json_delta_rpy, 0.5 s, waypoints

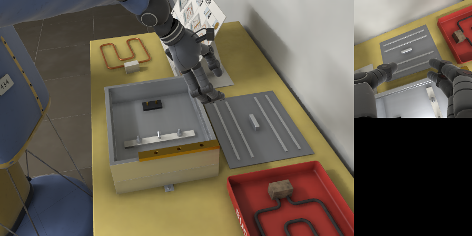R 790 -105 1027, 54 14 -83, -7 -97 -21, 66, tips 0 -45 176, 15 43 178, -15 43 178. Camera 795 -887 1580, -11 75 -65, 99 10 -5

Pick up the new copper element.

{"arm": {"position": {"x": -81.9, "y": 93.0, "z": 1.2}, "rotation": {"roll": -17.0, "pitch": -6.6, "yaw": 26.5}, "grip": 0.44, "thumb": {"thumb_x": 0.0, "thumb_y": -0.2, "thumb_z": 0.0}, "index": {"index_x": 0.0, "index_y": 0.8, "index_z": 0.0}, "middle": {"middle_x": 0.0, "middle_y": 0.2, "middle_z": 0.0}}}
